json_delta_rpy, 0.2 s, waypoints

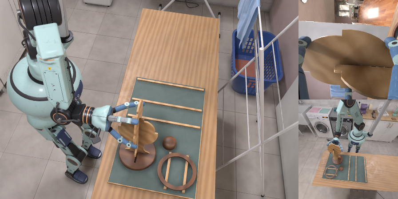R 464 -179 1125, 98 21 -1, -10 44 -89, 142, tips 0 -84 145, 71 42 145, -75 44 144. Base. Camera 658 -655 1977, -18 56 -81, 93 37 5

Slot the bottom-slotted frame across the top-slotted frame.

{"arm": {"position": {"x": -0.2, "y": -2.0, "z": -29.0}, "rotation": {"roll": 0.5, "pitch": 0.0, "yaw": -0.1}, "grip": 0.97, "thumb": {"thumb_x": -1.0, "thumb_y": 11.9, "thumb_z": 4.0}, "index": {"index_x": -22.4, "index_y": -8.3, "index_z": 6.0}, "middle": {"middle_x": 24.4, "middle_y": -12.3, "middle_z": 8.0}}}
